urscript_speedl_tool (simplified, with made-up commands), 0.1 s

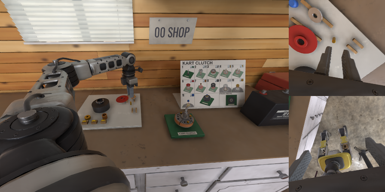R 285 13 15, 0 100 0, 64 0 -77, 110. L -84 349 557, -1 100 -1, 52 0 -85, 22. Base. Head 50 33. Camera 447, 0 54 84, 100 0 0

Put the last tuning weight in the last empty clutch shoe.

right: speedl(in_tool([0.000, 0.000, 0.000, 0.00, 0.00, 0.00]), a=5)
right: rq_move(0)
left: speedl(in_tool([-0.017, -0.026, 0.023, 0.00, 0.00, 0.00]), a=5)
left: rq_move(204)
set_base([0.000, 0.000, 0.00])
set_head([0.00, 0.00])
